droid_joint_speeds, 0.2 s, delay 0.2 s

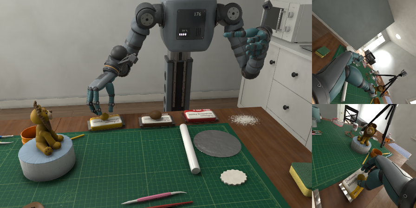R joints -12 24 21 133 6 -83 52, 383 -367 65, 31 5 -95, 60 -78 15, 34, tips 15 20 126, 21 68 127, 4 69 127, -13 64 124, -29 65 111. L joints 14 23 2 135 -124 55 -98, 440 66 318, 23 -97 1, -97 -23 2, 96, tips 15 12 123, 21 -106 124, 4 -106 125, -13 -107 122, -28 -104 102. Torso joints 652. Camera 1182 -283 478, -89 11 -44, 12 99 1

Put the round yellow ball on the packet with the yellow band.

[0.78, 0.35, -0.08, -0.36, 0.25, -0.42, -0.10, 0.00, -0.004, -0.009, -0.002, 0.000, 0.016, -0.005, 0.005, 0.007, -0.006, -0.001, 0.008, -0.001, 0.001, 0.013, -0.009, 0.00, 0.00, 0.00, 0.00, 0.00, 0.00, 0.00, 0.00, 0.000, 0.000, 0.000, 0.000, 0.000, 0.000, 0.000, 0.000, 0.000, 0.000, 0.000, 0.000, 0.000, 0.000, 0.000, 0.000]
